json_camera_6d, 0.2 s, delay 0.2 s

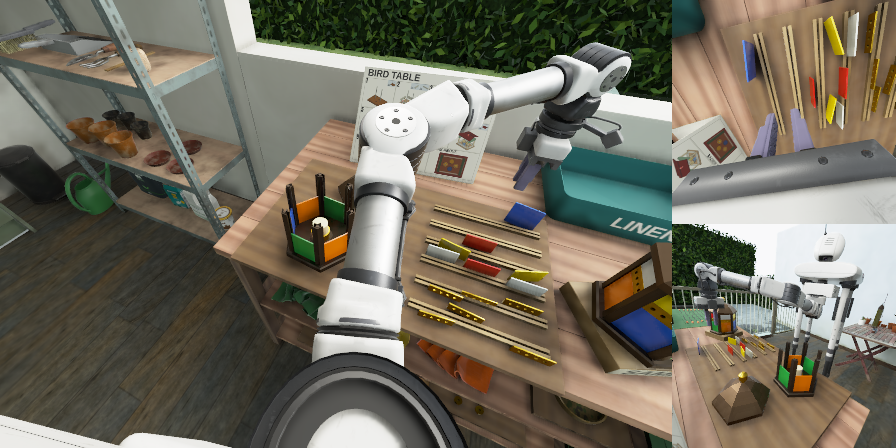R 410 -96 594, 0 66 75, -37 69 -62, 20. Base. Camera 576, 0 -66 -75
{"arm": {"position": [0.410, -0.096, 0.594], "rotation": [0.929, 0.279, -0.243, -0.370, 0.694, -0.617], "gripper": 0.020}, "base": [0.000, 0.000, 0.000]}

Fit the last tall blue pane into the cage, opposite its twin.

{"arm": {"position": [0.491, -0.080, 0.643], "rotation": [0.838, 0.414, -0.357, -0.546, 0.633, -0.549], "gripper": 0.020}, "base": [0.000, 0.000, 0.000]}
